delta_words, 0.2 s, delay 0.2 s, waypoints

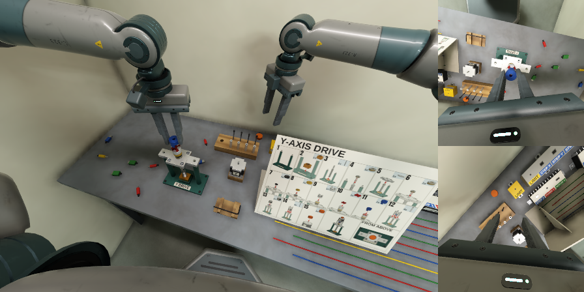R 193 391 469, 0 100 0, 36 0 -93, 61. L -136 364 330, 0 100 0, -100 0 -3, 28. Base. Head 9 50. Camera 1397, 0 77 64, 100 0 0

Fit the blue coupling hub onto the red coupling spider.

R right 0 tipleft 1 L down 12 cw 2 close 28 B500500500 E500499
